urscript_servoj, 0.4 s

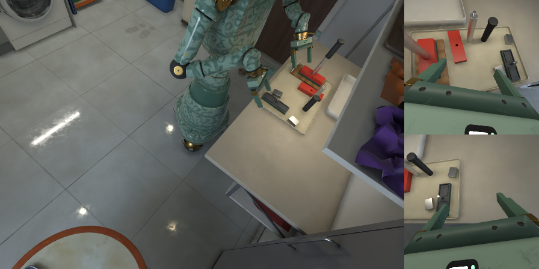R joints 2 34 -26 140 41 -96 58, 385 -180 1004, 65 18 -74, 27 -96 0, 110. L joints 10 45 -37 141 40 -93 71, 386 181 1007, 66 -18 -73, -26 -97 0, 110. Torso joints 431. Base. Camera 531 -946 1742, -23 46 -86, 71 68 18
servoj([0.0263, 0.5999, -0.4534, 2.4494, 0.7119, -1.6807, 1.0187]) # right
rq_move(0) # right
servoj([0.1775, 0.7852, -0.6468, 2.4543, 0.7034, -1.6225, 1.2337]) # left
rq_move(0) # left
set_torso([0.431])
set_base([0.000, 0.000, 0.0000])

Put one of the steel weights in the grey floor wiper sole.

servoj([0.0223, 0.6020, -0.4524, 2.4537, 0.7099, -1.6796, 1.0194]) # right
servoj([0.1752, 0.7854, -0.6474, 2.4587, 0.7008, -1.6253, 1.2360]) # left
set_base([0.024, 0.009, -0.0013])
